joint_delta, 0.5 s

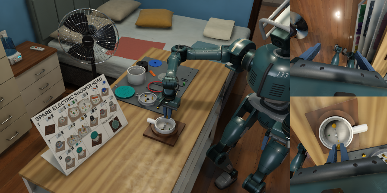R joints 85 48 -84 91 -94 92 17, 504 -260 880, 0 -1 -100, 43 -90 0, 12. L joints 135 52 -123 102 -64 90 -125, 436 276 1037, 1 0 -100, 22 -98 0, 110. Torso joints 325. Base. Camera 1212 490 1802, -47 -63 -61, -80 60 0

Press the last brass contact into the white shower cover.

R486495495496490483501488 B500500500
